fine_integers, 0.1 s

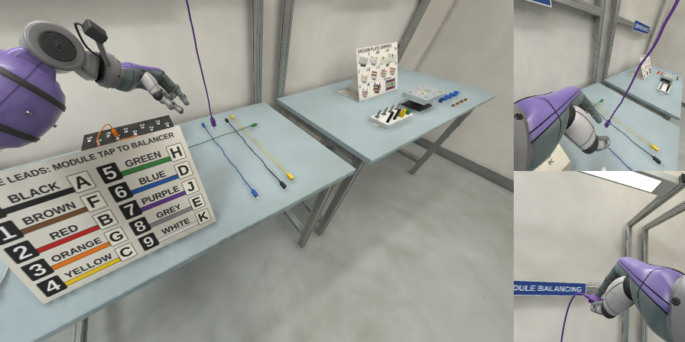R 587 50 688, 49 65 -59, 77 0 64, 2, tips 15 35 125, 16 59 126, 7 45 65, -10 43 57. L 596 199 300, -3 -64 -77, -100 4 0, 16, tips 15 -25 124, 15 -69 126, 6 -44 74, -10 -40 66. Base. Head 0 46. Camera 148 0 509, 70 0 -72, 0 -100 0
58665,4970,68766,-16974,-22189,-14214,184,1522,3475,12473,1563,5859,12597,682,4458,6510,-987,4269,5702,59616,19859,29999,17781,-18445,6412,1563,1522,-2548,12421,1513,-6857,12566,640,-4365,7434,-987,-4000,6573,0,0,0,7,7992

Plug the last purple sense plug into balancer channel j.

58671,4970,73971,-16980,-22185,-14283,0,1720,4283,12263,1651,5061,12360,679,4461,6524,-985,4266,5710,60379,19562,29599,17419,-18713,6280,1566,1536,-2537,12420,1503,-6837,12561,639,-4329,7401,-992,-4066,6514,15,12,1,13,7990
